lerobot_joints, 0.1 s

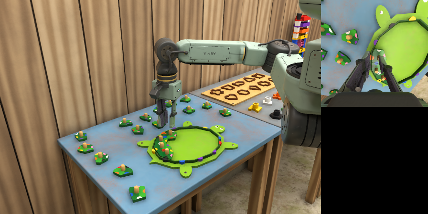R joints 55 96 -82 113 -82 95 -49, 674 17 63, 0 0 -100, -95 -31 0, 23. Torso joints 573. Base. Camera 28 551 497, 72 -56 -41, -63 -78 -3
{"j1.pos": 54.9, "j2.pos": 95.7, "j3.pos": -81.9, "j4.pos": 113.2, "j5.pos": -81.5, "j6.pos": 95.1, "j7.pos": -49.1, "grip.pos": 19, "t1.pos": 572.8, "forward.pos": 0.0, "left.pos": 0.0, "turn_left.pos": 0.0}

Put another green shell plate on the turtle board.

{"j1.pos": 51.1, "j2.pos": 95.6, "j3.pos": -82.5, "j4.pos": 103.9, "j5.pos": -82.7, "j6.pos": 95.9, "j7.pos": -63.2, "grip.pos": 19, "t1.pos": 572.8, "forward.pos": -0.2, "left.pos": -0.1, "turn_left.pos": 0.0}
